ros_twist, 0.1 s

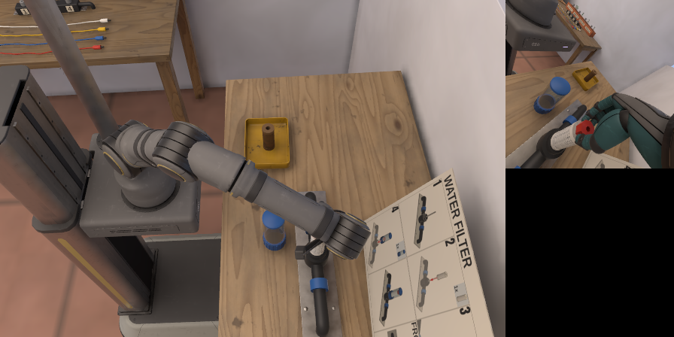R 461 -168 177, 0 -1 -100, -12 99 -1, 20, tips 12 22 104, 19 53 105, 3 55 105. Base. Camera 364 -583 1053, -4 55 -83, 100 -2 -6

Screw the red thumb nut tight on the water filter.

twist: {linear: {x: 0.004, y: -0.001, z: -0.004}, angular: {x: 0.02, y: -0.04, z: -2.09}}
gripper: {position: 0.005}
thumb: {thumb_x: 0.000, thumb_y: 0.000, thumb_z: 0.000}
index: {index_x: 0.000, index_y: 0.000, index_z: 0.000}
middle: {middle_x: 0.000, middle_y: 0.000, middle_z: 0.000}
cmd_vel: {linear: {x: 0.000, y: 0.000}, angular: {z: 0.00}}
